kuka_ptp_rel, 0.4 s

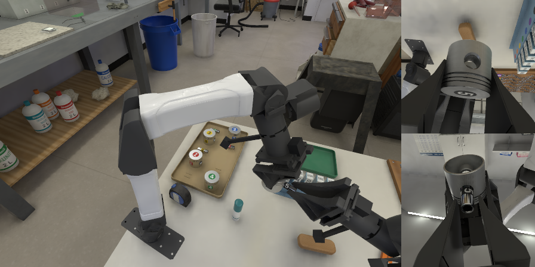R joints 33 -20 159 -64 42 6, 259 -14 211, 13 98 17, -99 14 -9, 25. L joints 45 2 82 74 67 -49, 267 41 215, -4 -51 -86, 99 -14 3, 51. Camera -89 42 651, 63 37 -68, 51 -86 0

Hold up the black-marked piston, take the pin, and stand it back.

R: PTP_REL {A1 -3.66, A2 -1.64, A3 1.97, A4 -3.15, A5 -3.07, A6 2.30}
L: GRIP(41.2)
